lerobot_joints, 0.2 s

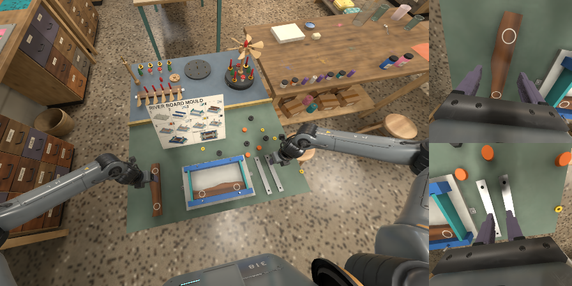R joints 81 66 -119 109 -55 -15 -51, 358 -373 952, 0 0 -100, 0 -100 0, 26. L joints 74 54 -112 102 -57 -16 -45, 396 311 927, 0 0 -100, 0 -100 0, 75. Torso joints 598. Base. Head -12 67. Camera 217 -12 1707, 38 -8 -92, -20 -98 0
{"right_j1.pos": 80.7, "right_j2.pos": 66.1, "right_j3.pos": -118.7, "right_j4.pos": 109.1, "right_j5.pos": -55.4, "right_j6.pos": -15.1, "right_j7.pos": -50.7, "right_grip.pos": 28, "left_j1.pos": 74.2, "left_j2.pos": 53.8, "left_j3.pos": -112.5, "left_j4.pos": 101.6, "left_j5.pos": -56.6, "left_j6.pos": -15.9, "left_j7.pos": -45.2, "left_grip.pos": 79, "t1.pos": 598.3, "forward.pos": 0.0, "left.pos": 0.0, "turn_left.pos": 0.0, "pan.pos": -11.6, "tilt.pos": 67.0}

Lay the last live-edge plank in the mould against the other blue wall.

{"right_j1.pos": 80.8, "right_j2.pos": 66.2, "right_j3.pos": -118.7, "right_j4.pos": 109.2, "right_j5.pos": -55.4, "right_j6.pos": -15.1, "right_j7.pos": -50.7, "right_grip.pos": 28, "left_j1.pos": 71.5, "left_j2.pos": 51.5, "left_j3.pos": -114.9, "left_j4.pos": 97.9, "left_j5.pos": -51.8, "left_j6.pos": -16.4, "left_j7.pos": -46.8, "left_grip.pos": 79, "t1.pos": 597.7, "forward.pos": -0.1, "left.pos": 0.1, "turn_left.pos": 0.0, "pan.pos": -11.6, "tilt.pos": 67.0}
